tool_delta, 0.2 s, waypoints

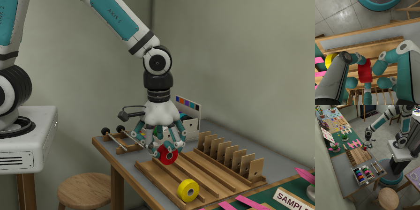R 24 356 771, 8 100 4, 56 -8 83, 48, tips 0 -19 143, 25 -8 109, 16 22 109, -29 41 148, -26 -9 108. Base. Camera 448, 1 28 96, 100 -4 0

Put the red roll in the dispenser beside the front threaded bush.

R578608484499501499485t500506497i500500500m499499501r503494499l500500500 B500500500
